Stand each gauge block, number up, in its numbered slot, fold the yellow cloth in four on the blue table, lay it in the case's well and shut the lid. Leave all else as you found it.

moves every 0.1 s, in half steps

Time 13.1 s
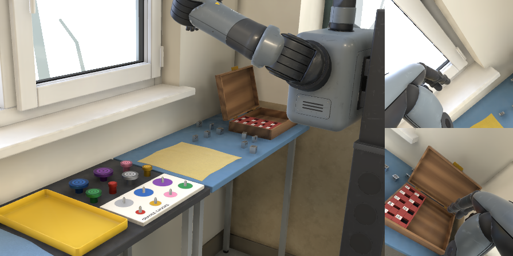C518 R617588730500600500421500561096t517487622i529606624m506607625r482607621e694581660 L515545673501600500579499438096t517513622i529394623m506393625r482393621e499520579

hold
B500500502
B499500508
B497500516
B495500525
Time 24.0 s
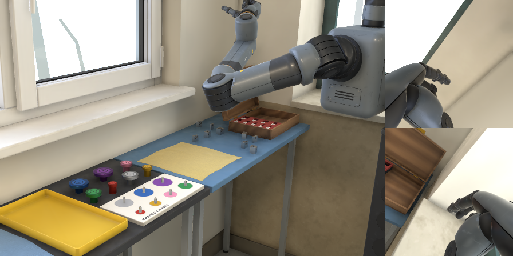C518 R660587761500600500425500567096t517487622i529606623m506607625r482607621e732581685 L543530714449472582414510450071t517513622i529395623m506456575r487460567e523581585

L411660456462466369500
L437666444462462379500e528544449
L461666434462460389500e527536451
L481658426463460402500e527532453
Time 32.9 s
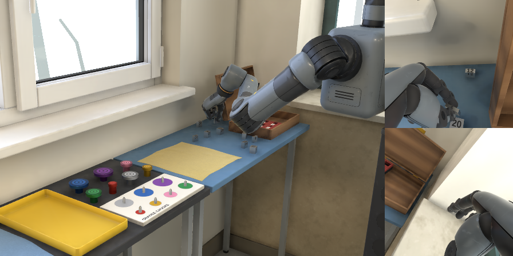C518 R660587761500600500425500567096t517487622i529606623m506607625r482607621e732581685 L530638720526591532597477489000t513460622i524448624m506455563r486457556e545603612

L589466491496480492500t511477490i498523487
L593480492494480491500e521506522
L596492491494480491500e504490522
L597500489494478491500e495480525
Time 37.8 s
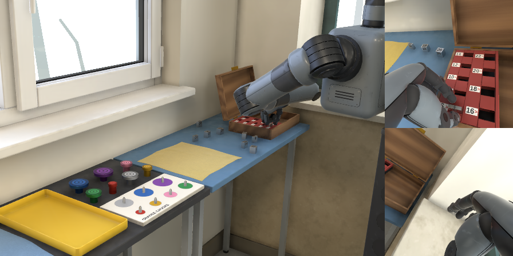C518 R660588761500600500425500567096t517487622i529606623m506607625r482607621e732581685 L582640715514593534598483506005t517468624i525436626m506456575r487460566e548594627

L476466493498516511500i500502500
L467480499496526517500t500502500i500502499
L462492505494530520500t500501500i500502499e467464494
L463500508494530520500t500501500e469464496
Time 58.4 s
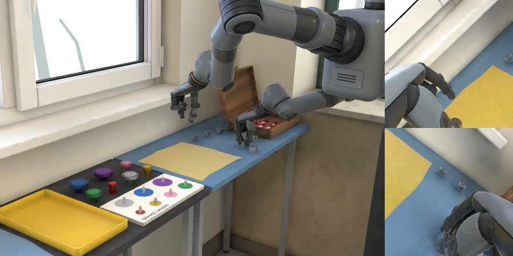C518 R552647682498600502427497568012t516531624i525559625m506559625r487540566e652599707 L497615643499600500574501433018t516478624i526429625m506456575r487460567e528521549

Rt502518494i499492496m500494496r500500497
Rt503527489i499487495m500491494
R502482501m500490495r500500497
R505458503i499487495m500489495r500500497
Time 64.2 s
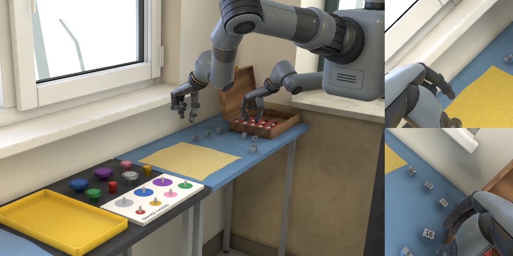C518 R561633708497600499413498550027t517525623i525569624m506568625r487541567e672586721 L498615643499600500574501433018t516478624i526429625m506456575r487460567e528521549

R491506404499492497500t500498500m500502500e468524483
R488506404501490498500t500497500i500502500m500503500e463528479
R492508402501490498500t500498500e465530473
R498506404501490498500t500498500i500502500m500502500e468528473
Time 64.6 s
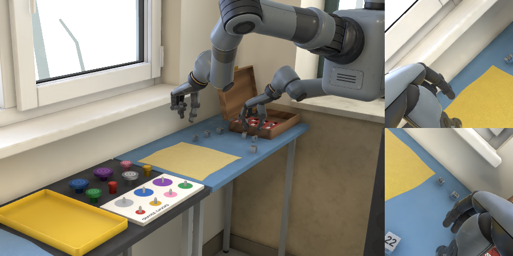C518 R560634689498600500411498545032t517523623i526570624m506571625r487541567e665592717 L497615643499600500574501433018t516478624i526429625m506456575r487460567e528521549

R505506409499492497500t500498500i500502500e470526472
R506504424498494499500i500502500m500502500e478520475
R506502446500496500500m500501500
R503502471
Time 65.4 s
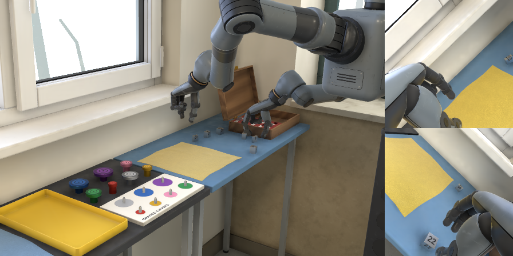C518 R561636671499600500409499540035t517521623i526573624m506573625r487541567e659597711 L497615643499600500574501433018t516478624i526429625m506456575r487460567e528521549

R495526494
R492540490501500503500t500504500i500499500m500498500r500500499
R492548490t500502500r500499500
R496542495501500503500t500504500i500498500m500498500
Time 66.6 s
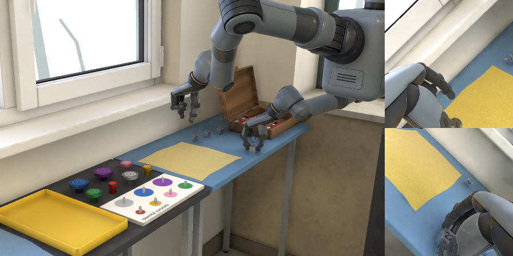C518 R559648669497600501409497541022t517528624i525566625m506566625r487540567e660600707 L497615643499600500574501433018t516478624i526429625m506456575r487460567e528521549

Rt500505500i499494500m500495500
Rt500501500i500498500m500499500
Rt501510497i500494498m500496498r500500498
Rt502521493i499490496m500492496r500500497
R500498500t503527490i499487495m500489495r500500497
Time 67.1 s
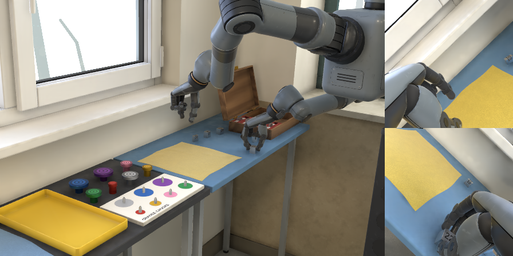C518 R559648669498600501409498541017t517530624i525564625m506564624r487540565e660600707 L497615643499600500574501433018t516478624i526429625m506456575r487460567e528521549

R502478501t503525490m500489495r500500497e494494508
R503456507t503526490i499486495m500487495r500500497e497488515
R510442528500502500500r500500497e507482525
R513436555498506499500r500500497 L500500500
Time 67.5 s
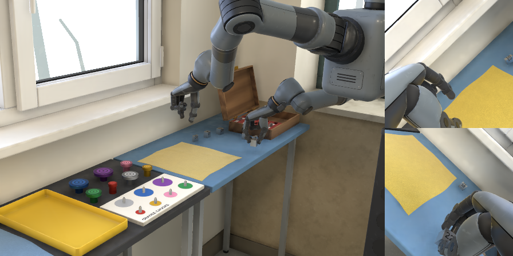C518 R560640672497600501409497541016t516531623i525564625m506563624r487540562e660598710 L497615643499600500574501433018t516478624i526429625m506456575r487460567e528521549

R515454581497508498500
R511476597495510497500r500501497
R506486604493512495500
R503486604495512497500e529462532
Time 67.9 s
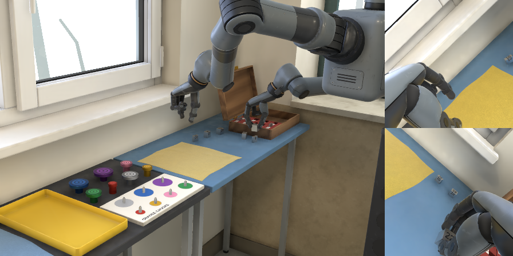C518 R563633692500600497412501548016t516531623i525564625m506563625r487541558e668591717 L497615643499600500574501433018t516478624i526429625m506456575r487460567e528521549

R501488605497510498500r500501499e524462531
R498494605498508499500e521466526
R495496606
R494496608500502500500t504525490r500501499
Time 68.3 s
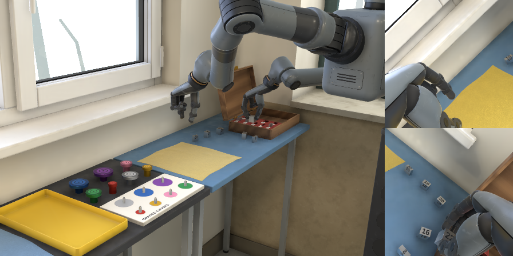C518 R562631715501600495415503553016t516531623i525564625m506563625r487542557e672583724 L497615643499600500574501433018t516478624i526429625m506456575r487460567e528521549

R495496606498504499500
R496498604
R494498603500502500500
R495502596499502502500
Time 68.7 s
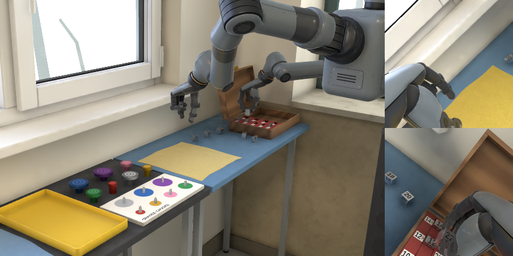C518 R561630738501600493416505554016t517531623i525564625m506563625r486543556e672578727 L497615643499600500574501433018t516478624i526429625m506456575r487460567e528521549

R497514568
R501526534500502500500
R502520511
hold
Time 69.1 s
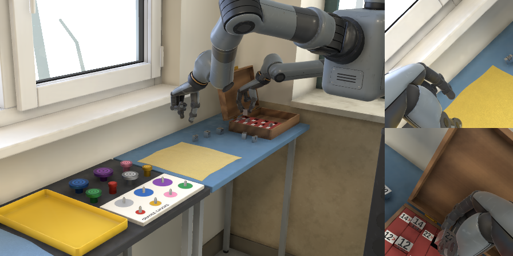C518 R560634748501600493417505555016t517531623i525564625m506563625r486543556e670577728 L497615643499600500574501433018t516478624i526429625m506456575r487460567e528521549

R499500497
hold
hold
hold
R501502498
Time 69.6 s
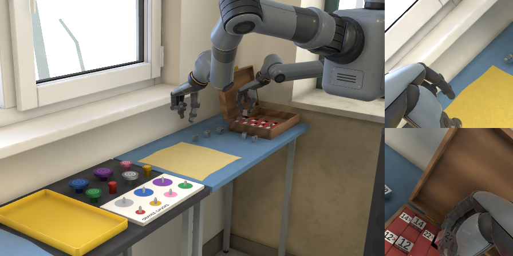C518 R560634748501600493417504555016t517531623i525564625m506563625r486543556e670578728 L497615643499600500574501433018t516478624i526429625m506456575r487460567e528521549

R501506496502498501500
R501508496503496502500
R501506498
R500506500
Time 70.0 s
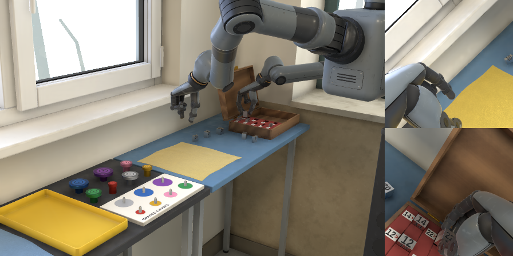C518 R560636748500600494416503554016t517531623i525564625m506563625r486543556e671578727 L497615643499600500574501433018t516478624i526429625m506456575r487460567e528521549

R498504503
R499504504502500501500
R502504501508500503500
R502506497511500505500e509504497
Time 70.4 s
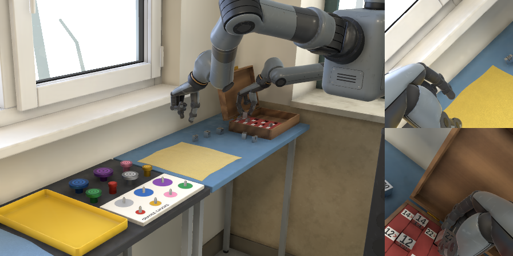C518 R560637748499600496416502554016t517531623i525563624m506563624r486543556e671579726 L497615643499600500574501433018t516478624i526429625m506456575r487460567e528521549

R502508494509500504500
R501508496508500503500
R499504497
hold
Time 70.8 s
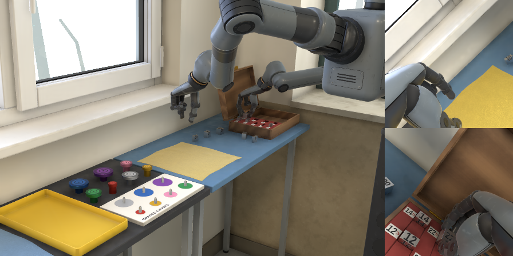C518 R560639748496600502416496554016t517531623i525563624m506563624r486543556e672580726 L497615643499600500574501433018t516478624i526429625m506456575r487460567e528521549

hold
Rt502516496i499492498m500492497
R500500500t500503500i500499500m500499500
Rt500499500i500501500m500501500
Rt500499500i500501500m500501500
Rt500498499i500502499m500502499
Rt500498500i500502500m500502500
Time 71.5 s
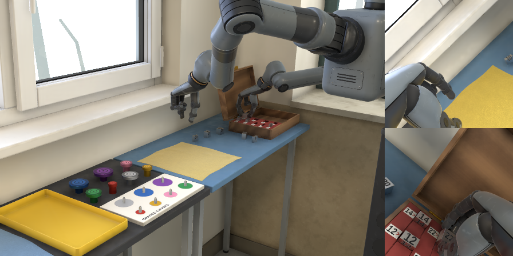C518 R560638747496600502416496554020t517529624i525566625m506565625r486543556e672580726 L497615643499600500574501433018t516478624i526429625m506456575r487460567e528521549

Rt500495500i500505500m500505500r500499503
Rt500494500i500503500m500504500r500498506
Rm500502500r500498507
R502502501t500496500r500499506
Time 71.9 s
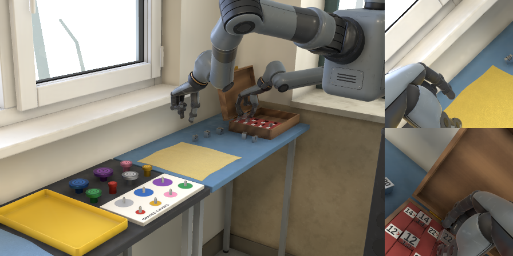C518 R560639747496600502416496554029t517524623i526569624m506569625r487541562e672580726 L497615643499600500574501433018t516478624i526429625m506456575r487460567e528521549

Rr500500504
Rr500500503
R500500500
Rt500497501
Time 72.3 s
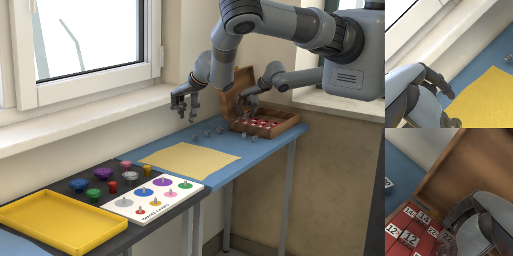C518 R560639748497600502416496554030t517523623i526569624m506569625r487540566e672580726 L497615643499600500574501433018t516478624i526429625m506456575r487460567e528521549

R501492498t500503500i500499500m500498499
R502474497t501508499i500497500m500496499r500500497
R500464483500502500500t501512498i500495499m500495498
R498470450500504500500t500499500i500501500m500502500r500500501
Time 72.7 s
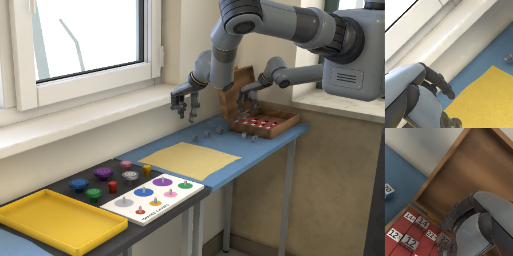C518 R561633745496600502416496555019t518531622i525566624m506565623r487540564e673579726 L497615643499600500574501433018t516478624i526429625m506456575r487460567e528521549

R496482422498506499500t499496501m500503501
R485494409498506499500
R469504411498508499500i500500501
R447506425499508497500e436530480
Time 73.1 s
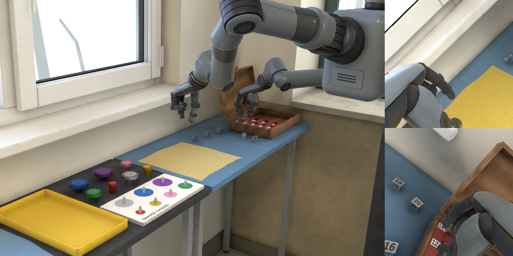C518 R556633725497600501420497559027t517525623i526569625m506569624r487540567e669585722 L497615643499600500574501433018t516478624i526429625m506456575r487460567e528521549

R427506440499508497500i500499500e416522481
R415506454500508500500e407516477
R411506460500506500500t500501500m500499500
R411502463498506499500
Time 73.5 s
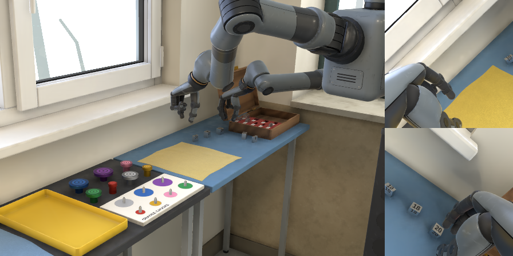C518 R537634715499600501423498564026t517525624i525568625m506568625r487540567e649589717 L497615643499600500574501433018t516478624i526429625m506456575r487460567e528521549

R414504460498508499500
R414504455500508500500
R419504449500506500500i500499500
R424504445500506500500e419484452
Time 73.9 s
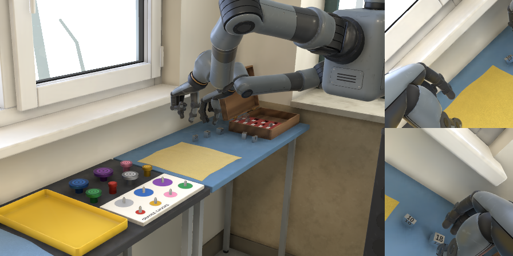C518 R519635705500600500427500568025t517526623i525568625m506568624r487540567e629588707 L497615643499600500574501433018t516478624i526429625m506456575r487460567e528521549

R436504448500508500500e431482452
R454504458e451486459
R472502471499504502500
R488500489
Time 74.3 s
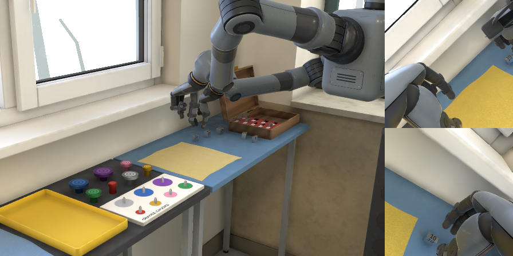C518 R510636697500600500429500571025t517526624i525567625m506568624r487540567e617585698 L497615643499600500574501433018t516478624i526429625m506456575r487460567e528521549

hold
hold
R500500500
R498504499502500501500
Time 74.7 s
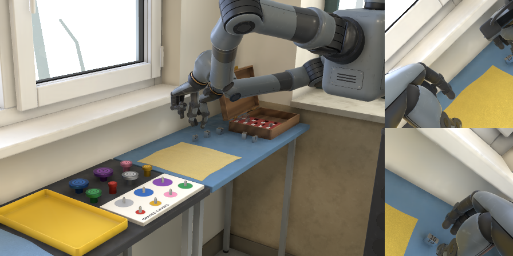C518 R509636697500600500430500571025t517526624i525567625m506568624r487540567e616585698 L497615643499600500574501433018t516478624i526429625m506456575r487460567e528521549

R494516498503500502500
R491528499503500502500t500501500i500499500
R488540499502498504500t501506499i500497499m500497499r500500499
R488542499502500504500t500503500i500497500m500496500r500500499
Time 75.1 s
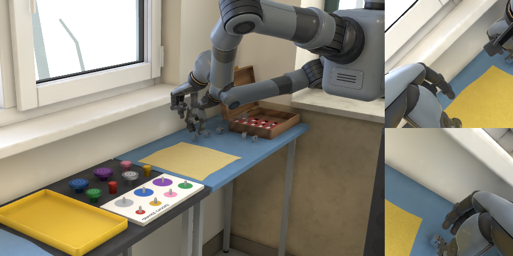C518 R507642697498600502429497571023t517527623i525566624m506567624r487540567e615585695 L497615643499600500574501433018t516478624i526429625m506456575r487460567e528521549

R494534498t500506499i500497499m500497499
R498522499502500501500t500499501i500501501m500500501r500500501
R500512500t500503500i500499500m500498500r500500501
Rt501510497i500495499m500495498r500500498
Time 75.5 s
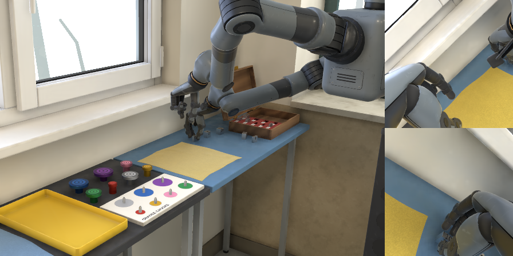C518 R506647697497600503430496571016t517531623i525564625m506564624r487540567e614586692 L497615643499600500574501433018t516478624i526429625m506456575r487460567e528521549

Rt500499500i500499500m500499500r500499500
Rt500501501i500497501m500497501r500500501
Rt499495502i500497501r500500501
Ri500495500m500496500
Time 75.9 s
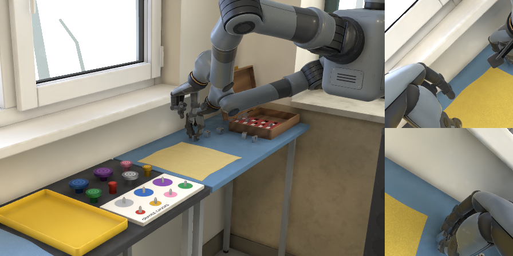C518 R506647697497600503430496571011t517533624i525561625m506560625r487540567e614586692 L497615643499600500574501433018t516478624i526429625m506456575r487460567e528521549

Rt500497500i499493500m500495500
Ri499494500m500495500
Ri499494500m500495500
Rt500502500i500497499
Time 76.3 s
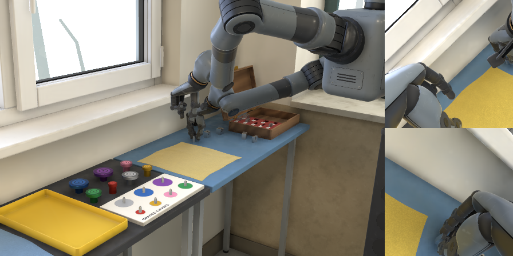C518 R506647697497600503430496571008t517529624i524554626m506555625r487540567e614586692 L497615643499600500574501433018t516478624i526429625m506456575r487460567e528521549

Rt501511498i500495498m500497498r500500499
Rt502521494i499491496m500494496r500500497
Rt503528489i499487494m500490494
R503490499i499486494r500500497
